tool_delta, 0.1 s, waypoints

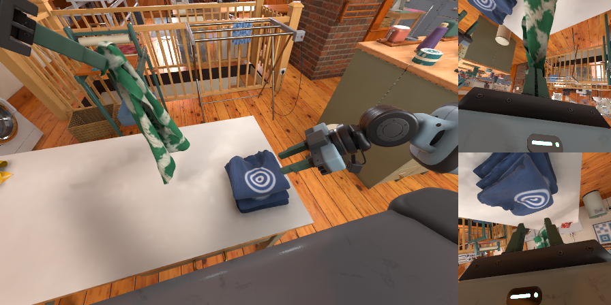R 147 343 254, -73 68 7, -11 -1 -99, 40. L -201 92 257, 37 70 61, -84 -4 55, 3. Base. Head -15 50. Camera 1315, 0 77 64, 100 0 0

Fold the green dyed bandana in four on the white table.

R500500500500501500500 L500500500500500500503 B500549500 E501499
